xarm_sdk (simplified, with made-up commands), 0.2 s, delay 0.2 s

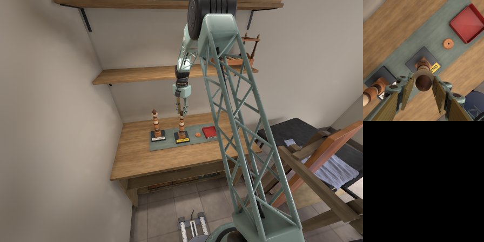R 909 -3 328, 0 0 -100, -78 -63 0, 44. Base. Camera 63 191 934, 76 -17 -63, -22 -98 0
arm.set_servo_cartesian([908.8, -3.3, 328.1, 179.9, 0.1, -51.3])
arm.set_gripper_position(214)
base.move(0.0, 0.0, 0.0)

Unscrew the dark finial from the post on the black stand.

arm.set_servo_cartesian([908.8, -3.2, 328.0, 180.3, -0.1, -90.0])
